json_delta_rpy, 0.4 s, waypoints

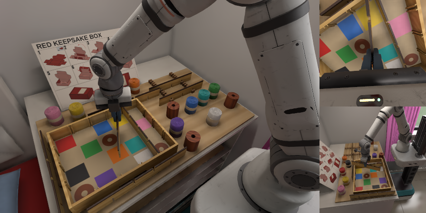R 509 256 122, 3 -2 -100, -39 -92 1, 4. Base. Camera 75 399 593, 58 -44 -68, -57 -82 5

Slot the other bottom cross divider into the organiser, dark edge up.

{"arm": {"position": {"x": -36.1, "y": 150.0, "z": -0.3}, "rotation": {"roll": 0.0, "pitch": -0.3, "yaw": 23.6}, "grip": 0.00}, "base": {"forward": -0.1, "left": 0.1, "turn_left": 0.0}}
